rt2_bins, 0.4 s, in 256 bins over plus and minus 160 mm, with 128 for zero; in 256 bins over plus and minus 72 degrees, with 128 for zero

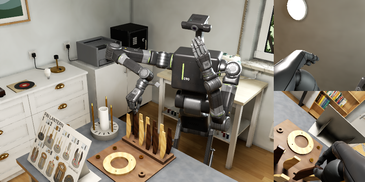R 398 -253 1074, 2 -1 -100, 94 -35 2, 0, tips 15 38 124, 17 54 126, 6 45 63, -10 41 57, -22 41 52. L 222 38 1453, -58 -62 53, -65 -4 -76, 96, tips 15 12 123, 21 -106 124, 4 -106 125, -13 -107 122, -28 -104 102. Base. Camera 1668 295 1885, -83 -35 -44, -39 92 0

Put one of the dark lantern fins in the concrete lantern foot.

0 99 69 140 128 128 128 255 128 128 128 128 128 128 128 128 128 128 129 127 128 129 127 127 127 128 128 128 128 0 128 128 128 128 128 128 128 128 128 128 128 128 128 128 128 128 128 128
